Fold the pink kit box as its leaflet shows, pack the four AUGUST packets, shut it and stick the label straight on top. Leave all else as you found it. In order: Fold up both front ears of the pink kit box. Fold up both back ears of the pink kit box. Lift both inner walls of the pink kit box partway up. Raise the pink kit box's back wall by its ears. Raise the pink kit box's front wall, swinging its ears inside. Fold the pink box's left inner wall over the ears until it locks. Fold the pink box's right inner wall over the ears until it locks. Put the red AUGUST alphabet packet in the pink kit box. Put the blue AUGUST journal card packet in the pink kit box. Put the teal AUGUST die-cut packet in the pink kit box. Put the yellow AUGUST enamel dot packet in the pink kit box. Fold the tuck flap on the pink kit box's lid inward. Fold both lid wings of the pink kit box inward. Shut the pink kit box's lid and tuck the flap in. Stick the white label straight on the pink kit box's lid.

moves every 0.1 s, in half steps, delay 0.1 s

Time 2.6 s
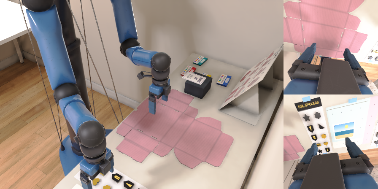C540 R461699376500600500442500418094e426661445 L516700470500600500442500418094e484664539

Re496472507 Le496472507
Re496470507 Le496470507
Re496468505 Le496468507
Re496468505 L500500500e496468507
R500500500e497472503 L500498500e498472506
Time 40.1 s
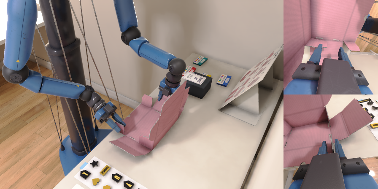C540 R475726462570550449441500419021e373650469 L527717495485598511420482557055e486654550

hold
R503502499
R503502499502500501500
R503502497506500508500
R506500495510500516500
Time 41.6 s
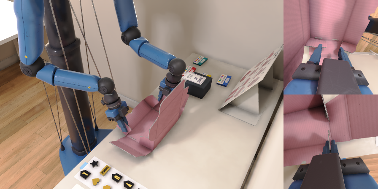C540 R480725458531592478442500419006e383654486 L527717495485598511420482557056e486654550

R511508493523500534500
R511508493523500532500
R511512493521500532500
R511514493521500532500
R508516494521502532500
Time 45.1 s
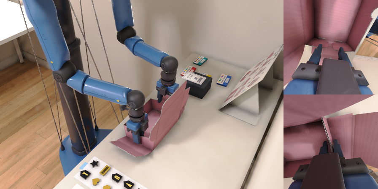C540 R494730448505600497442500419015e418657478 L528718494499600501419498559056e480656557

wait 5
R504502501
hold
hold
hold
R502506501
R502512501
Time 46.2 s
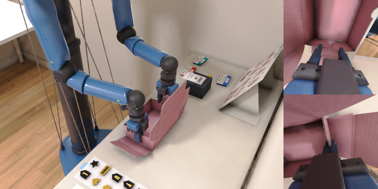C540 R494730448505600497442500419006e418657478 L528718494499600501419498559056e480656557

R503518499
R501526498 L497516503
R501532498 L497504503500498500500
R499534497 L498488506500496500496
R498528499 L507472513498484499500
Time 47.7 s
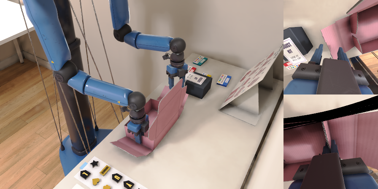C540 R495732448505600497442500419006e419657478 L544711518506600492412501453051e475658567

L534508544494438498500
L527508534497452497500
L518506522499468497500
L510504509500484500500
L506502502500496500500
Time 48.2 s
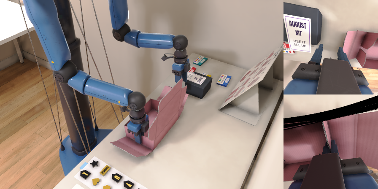C540 R495732448505600497442500419006e419657478 L551712528511599492441500419051e473658568

hold
L501500498
L499504497
L496522499500498500500
L494538500500496500500
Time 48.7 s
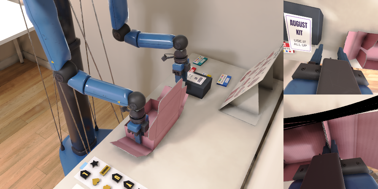C540 R495732448505600497442500419006e419657478 L551713528512599492442500419051e473658568

L492536493
L492522485
L486492472
L476464461
L472454456
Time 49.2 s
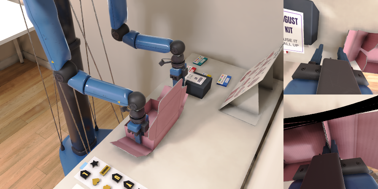C540 R495732448505600497442500419006e419657478 L548717525512599492443500418050e472658569

L471460453
L470466449
L469470446
L467474446
L463482442499500502518
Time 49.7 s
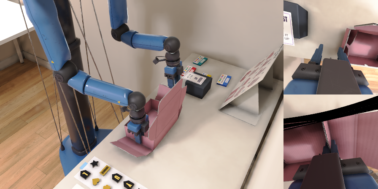C540 R495732448505600497442500419006e419657478 L539706512512599492443500418050e472658569

L455492429
L449504421
L463522438494502505500
L483534461489502509500
L494540471486502510500
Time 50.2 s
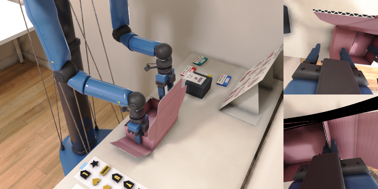C540 R495732448505600497442501419006e419657478 L528707496510599489443497418068e474658565

L500542473485502508478
L505542476485502500500
L508538482488500490500
L508532482492498479500
L507526479494496471500
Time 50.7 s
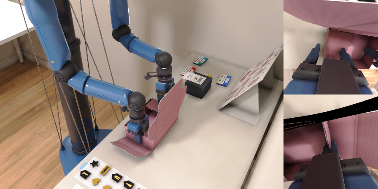C540 R495732448505600497442500419006e419657478 L528717490510597477441487420068e474658566

L505528483493496469500
L507532492494496467500
L509534497494494467485
L511536497491496470496
L507536498487498473500
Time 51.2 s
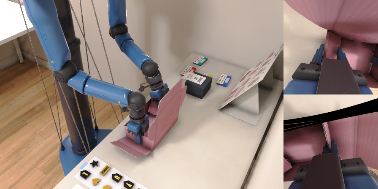C540 R495732448505600497442500419006e419657478 L529725487539588472443499418043e469658572

L506526500484498476483
L505512504490500486500
L505506506497500495490
L508502507501500498490
L508500507500500500490
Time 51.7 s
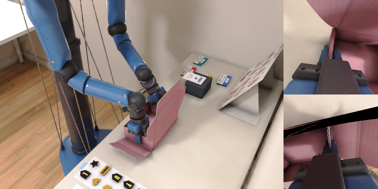C540 R495733448505600496442500419006e419657478 L531729489551579465443500418017e467657576

L508498507500500500492
L508496509500500500493
L506496508500500500493
L505496506500500500494
hold
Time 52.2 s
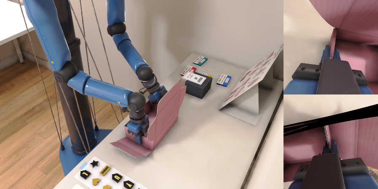C540 R495733448505600497442500419006e419657478 L532729490551579465443500418013e466657577

L501498498
L501498498
hold
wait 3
L501510498503500499507
L500522500505500497500
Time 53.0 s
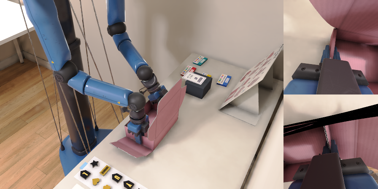C540 R495733448505600497442501419006e419657478 L532728490551579465443501418013e466657577

L502528501508500496500
L501534503510500495507
L501538503510500495507
L502540501506500495507
hold
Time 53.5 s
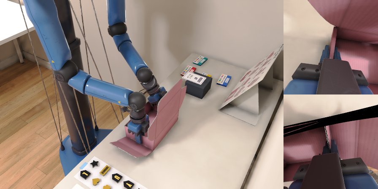C540 R495733448505600496442500419006e420657477 L532731490552580469443505418016e468657575

L504534499500498492500
hold
hold
R495508496
R495502496501500503520
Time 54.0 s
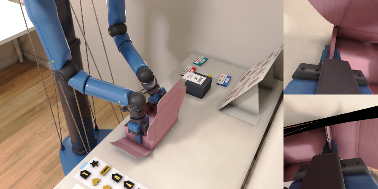C540 R495733448505600496442500419006e420657477 L532731490550581469442504419015e468658574

R497500497 L506524502496496492500
R503496497 L507514504494494494500
R503482497 L508508502492496493500
R503464499 L506504502491496495500
R498440499 L506506502493498496500
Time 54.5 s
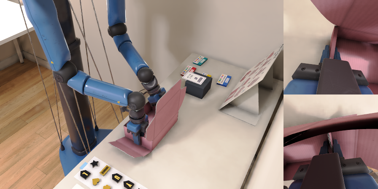C540 R494731447504600497442500419026e419657478 L531731489549581467442501418015e467658575

R497420497500500500524
R491422482
R480438464499500497500
R463462442
R452482426497498497500 L503508503499500496507
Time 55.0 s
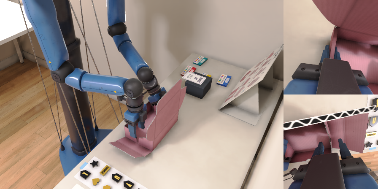C540 R492712444506600496442500419050e416657478 L532731489549580465443499418014e467658576

R447496416497498497500
R445504414497500497500
R447508416495500494500
R451512422495498496500
R462512440497498497500
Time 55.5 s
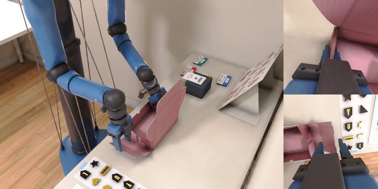C540 R477711422510599494443501418050e412658479 L532731489550580466443500418014e467658576

R475508459
R488504479498500499500
hold
hold
hold
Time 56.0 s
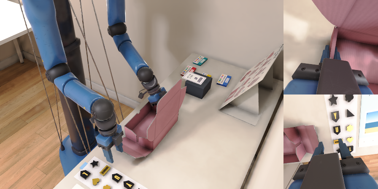C540 R471712413512599493444501417050e412658478 L532731489550580466443500418014e467657576

R498522499499502502500
R494540498
R499536504500502500500
R508520513
R519492527
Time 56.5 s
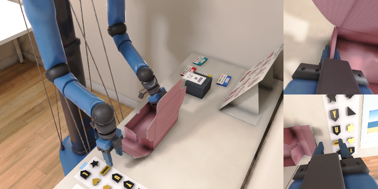C540 R470718413511599492442500418050e411658478 L532731489550580466443500418014e467657576

R527464536
R531456543
R532460546
R533466548
R537470549
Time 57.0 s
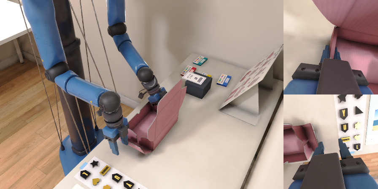C540 R476710422511599492442500418050e410658480 L532731489550580466444500417014e467657576

R538476552
R540482554500500500518
R547492565
R553504573503500499500
R543522557508498494500
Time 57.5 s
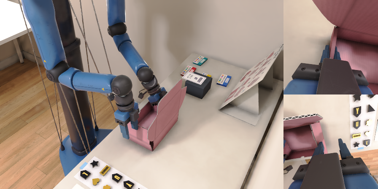C540 R487704437511599491442499418050e411658480 L532731489550580466444500417014e467658576

R528534532513498492500
R522540517513498492500
R522542511511498491478
R522540505504498487500
R521536498495500484500
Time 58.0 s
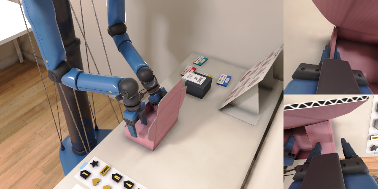C540 R495713447517598501444511418068e413658480 L532731489550580466444500417014e467658576

R521530500484502483500
R520526502476504484500
R515526500472504483500
R509530497472504481500
R506534494474504482487
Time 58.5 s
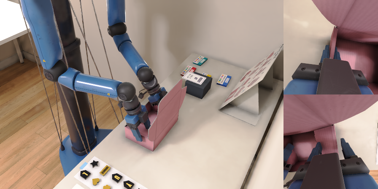C540 R500721447532594486444507417057e407658482 L532731489550580466444500417014e467657576

R505536491475504480496
R502534492479504479500
R500524494484502478484
R498512493490500486500
R497508495497500495490
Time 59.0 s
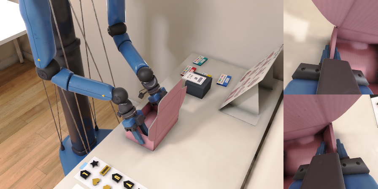C540 R501728445548580466442500418031e399657484 L532731490550580466443500418014e467657576

R494506492500502500490
R493506489497502501490
R492506487497502503490
R490504484496502505490
R492504487496502505490
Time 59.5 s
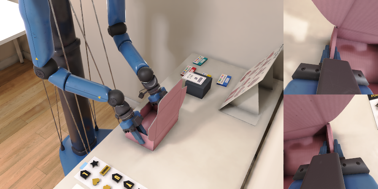C540 R500728444552578466443503418021e397657485 L532731490550580466443500418014e467658576

R495504490496502505491
R498504493496502505492
R497504495496502505492
R497504495499502504492
R497504495499500504500
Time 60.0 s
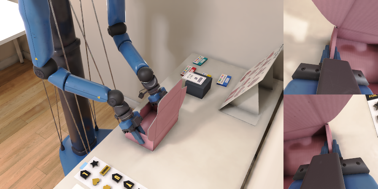C540 R500728444552578465442501418015e397657485 L532731489550580466443500418014e467658576

R499504496
hold
R499506496499500502507
R499516496496500505500 L501506496502502494500
R499526496494500506500 L502506494504502493500
